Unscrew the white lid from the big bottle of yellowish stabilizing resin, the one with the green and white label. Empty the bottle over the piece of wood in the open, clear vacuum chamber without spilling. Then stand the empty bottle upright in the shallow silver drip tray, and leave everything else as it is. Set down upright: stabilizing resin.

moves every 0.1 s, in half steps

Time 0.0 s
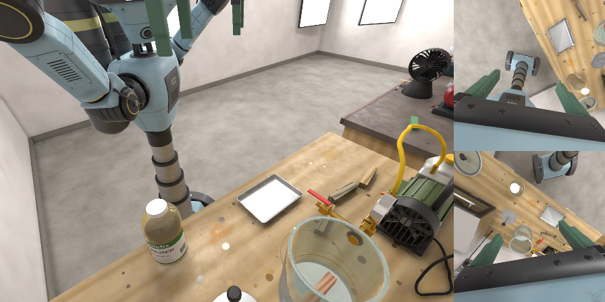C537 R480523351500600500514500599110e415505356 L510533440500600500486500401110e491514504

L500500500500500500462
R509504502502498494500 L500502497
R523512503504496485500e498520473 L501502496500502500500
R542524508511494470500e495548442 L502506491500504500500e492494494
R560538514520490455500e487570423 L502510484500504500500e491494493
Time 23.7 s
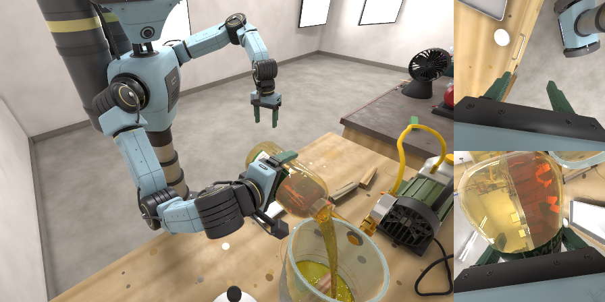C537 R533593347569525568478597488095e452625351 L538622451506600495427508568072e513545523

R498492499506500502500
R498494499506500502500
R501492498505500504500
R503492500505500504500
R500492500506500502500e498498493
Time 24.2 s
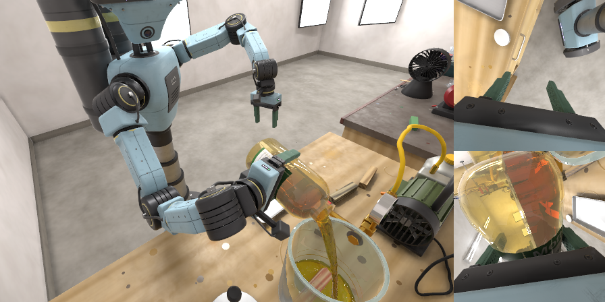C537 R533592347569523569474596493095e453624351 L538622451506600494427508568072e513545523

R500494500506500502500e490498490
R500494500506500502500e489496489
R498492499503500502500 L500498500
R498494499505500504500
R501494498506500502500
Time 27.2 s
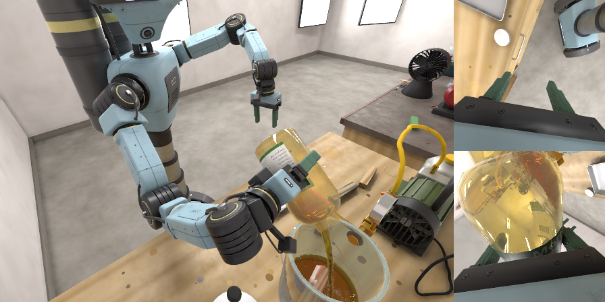C537 R537583340565510575456585528095e457616346 L538622451506600494427509568072e513545523

R510484480517500508500
R512486479515500510500
R512486479517500511500
R512484479520500510500
R510484480521502512500
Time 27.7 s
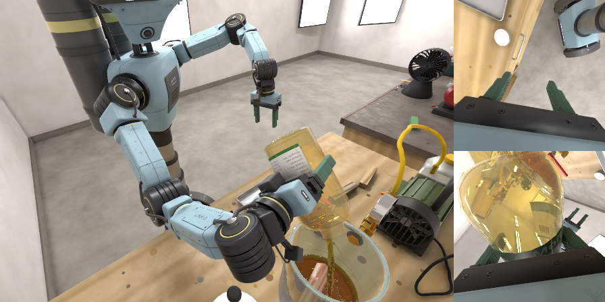C537 R540579334564503576448575541095e460610343 L538622452507600494427509568072e513545523

R509484479520502510500e516480500
R509484479520500510500e517476498
R510486480520500510500
R512488479520500510500
R511486476518500509500
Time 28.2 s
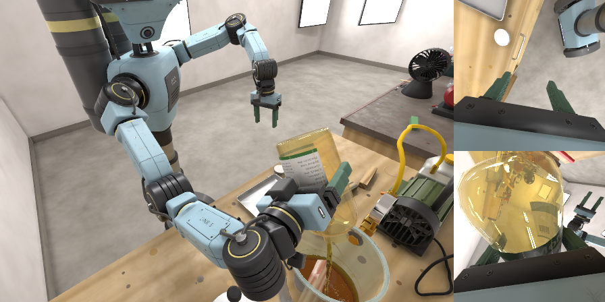C537 R542575329565495576441560555095e464604342 L538622451506600494427509568072e513545523

R512488479515500510500
R514492483515500510500
R511496486514502508500
R508496486512502507500
R505496491508500503500
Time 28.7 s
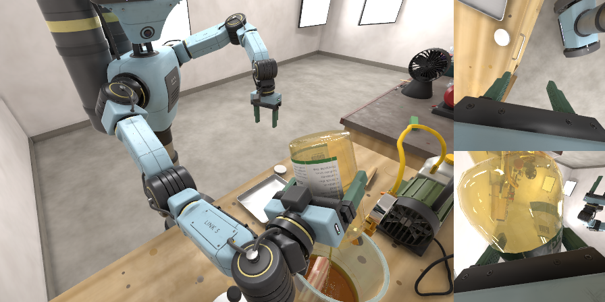C537 R545573324566489575437546562095e466597341 L538622451506600494427509568072e513545523

hold
hold
hold
hold
hold
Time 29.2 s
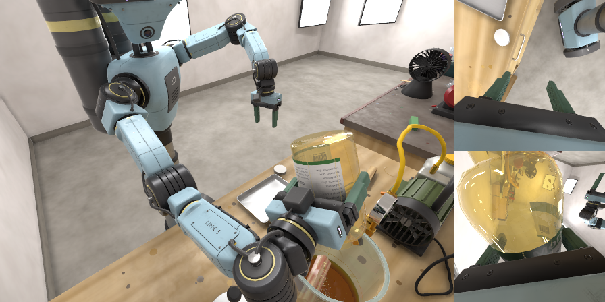C537 R546573323566489575437546562095e466596340 L538622451506600494427509568072e513545523

hold
hold
hold
hold
hold
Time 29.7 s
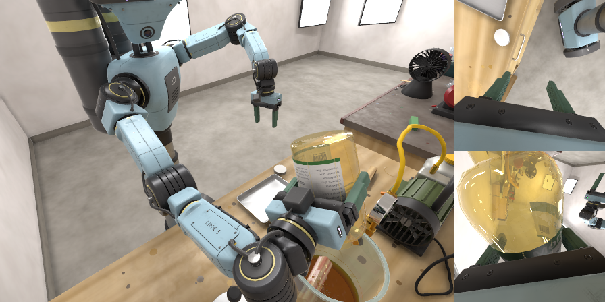C537 R546573323565489575437546562095e466596340 L538622452506600494427509568072e513545523

hold
hold
hold
hold
hold
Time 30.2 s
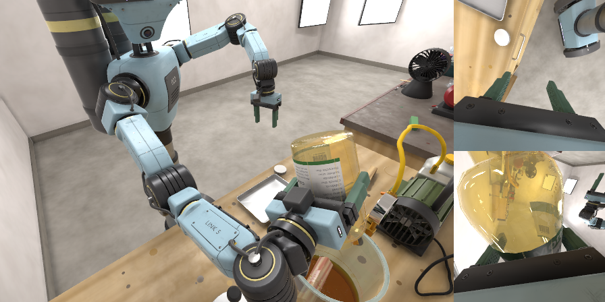C537 R546573323565489575437546562095e466596340 L538622452506600494427509568072e513545523

hold
R501500498
hold
hold
hold
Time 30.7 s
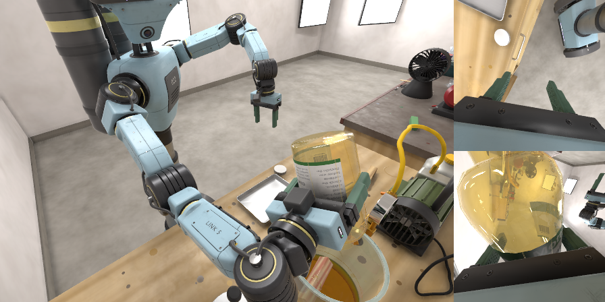C537 R546573323565489575437546562095e466596340 L538622452506600494427509568072e513545523

R499500502492500497500
R498502506485502490500
R499504514472502483500
R500510520461502475500
R499512524454502468500
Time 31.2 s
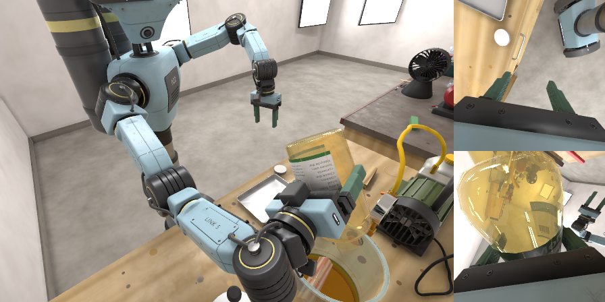C537 R546574326566496575444565552095e465598341 L538622452506600494427509568072e513545523

R497512526449502465500
R497512526448502466500e495526509
R499510527449502465500
R499510530450500463500
R497512536447500464500
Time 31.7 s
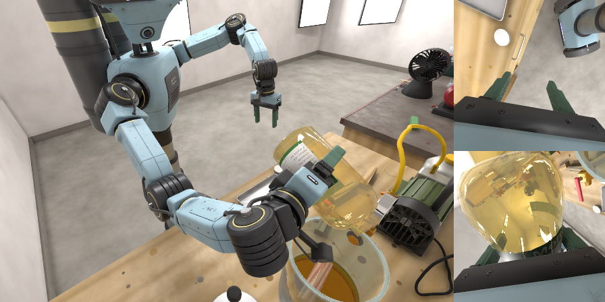C537 R545577333568510573473595513095e463606343 L538622452506600494427508568072e513545523

R494514543447498464500
R493514551450496463500
R494516553450496463500e487544523
R494518553450496463500
R493520551450494463500
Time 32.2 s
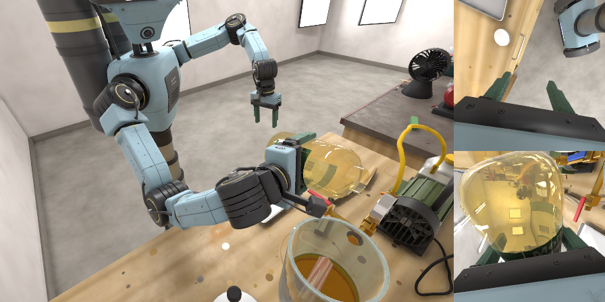C537 R544582347572520567507593464095e459617348 L538622452506600494427508568072e513545523

R492522549450494463500
R492522549451492462500
R492526552448492462500
R491540567450492463500e474548536
R489556585453490466500e467558548
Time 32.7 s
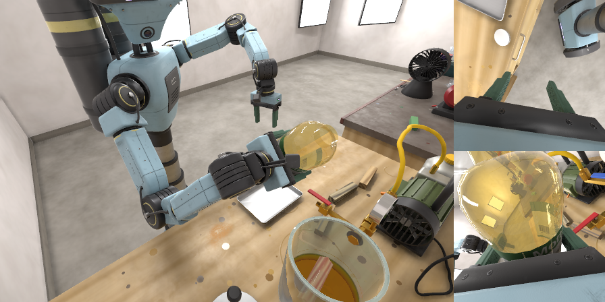C537 R541589362576525561538558428095e452628354 L538622451506600494427508568072e513545523

R489570591455488467500e458560551
R489578585453488466500e450556550
R489584575453488466500e445552551
R490588564456488468500
R495600545472490478500
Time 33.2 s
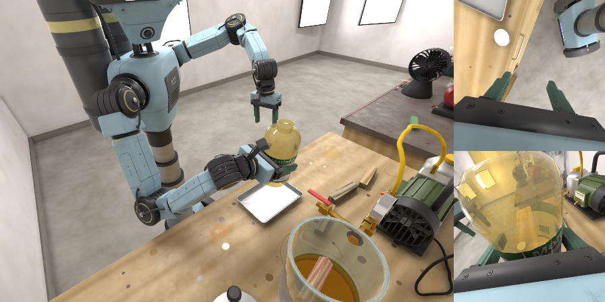C537 R539611384578526558558508419095e439642367 L538622452506600494427508568072e513545523

R499608527487494490500
R498604516495498496500e458522541
R496592512e466518537
R495572506e476512524
R498552503e486506514
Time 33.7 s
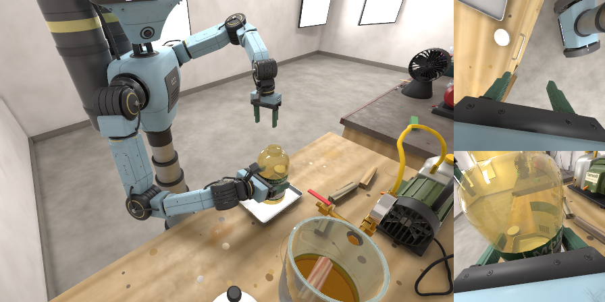C537 R538636388577525558560500420095e428648377 L538622452506600494427509568072e513545523

R500534500e493502509
R500522500e496502505
R500510500
hold
hold
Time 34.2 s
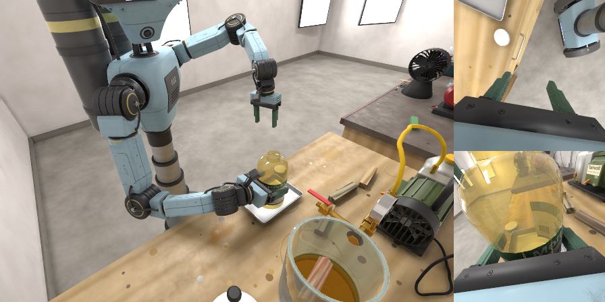C537 R538641388577526558560500420095e427648378 L538622452506600494427509568072e513545523

hold
R500508500500500500515
hold
R500500500
hold
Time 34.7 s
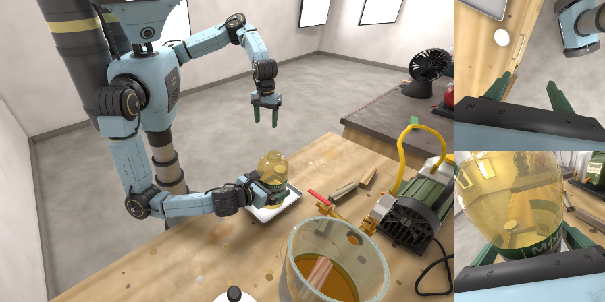C537 R538642388577526558560500420110e427648378 L538622451506600494427508568072e513545523

hold
hold
hold
R491498495
R479494488
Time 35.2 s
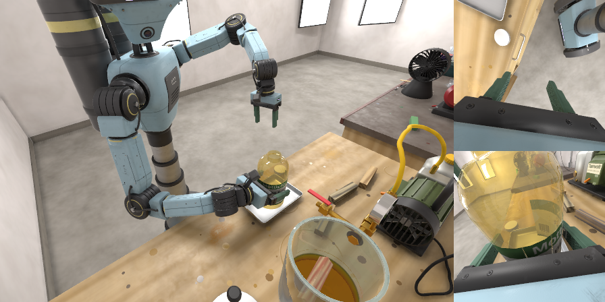C537 R537642388577526558560500420110e426648378 L538622452506600494427509568072e513545523

R460488473
R446480462
R439466455
R440454450e462488470
R449450458e474488472
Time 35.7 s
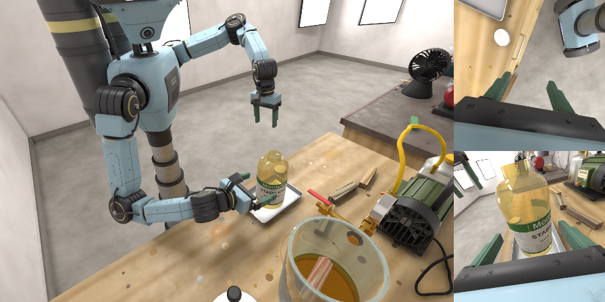C537 R523634378578526558560500420110e415646372 L538622452506600494427509568072e513545523

R462450467e484488475
R478462480
R487480490
R495492496
hold
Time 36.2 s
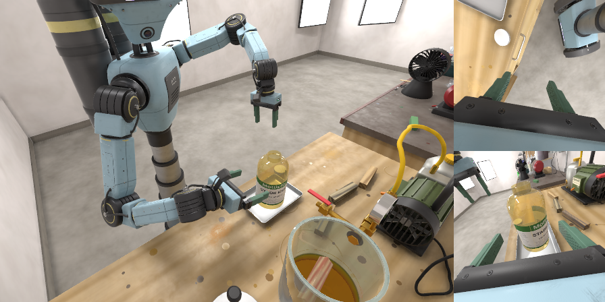C537 R517626373577526558560500420110e413644368 L538622452506600494427509568072e513545523

hold
hold
hold
hold
hold
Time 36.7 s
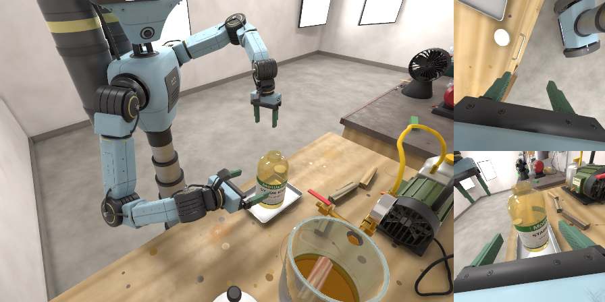C537 R517626373577526558560500420110e413644368 L538622451506600494427509568072e513545523

hold
hold
hold
hold
hold
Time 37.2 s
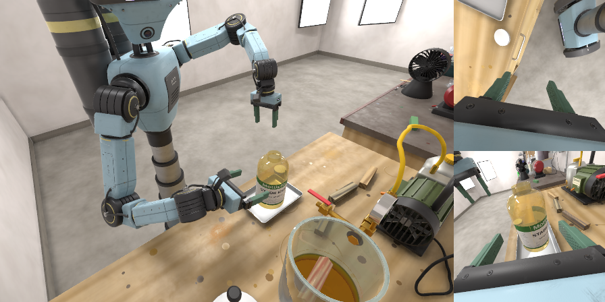C537 R517626373577526558560500420110e413644368 L538622451506600494427509568072e513545523

hold
hold
hold
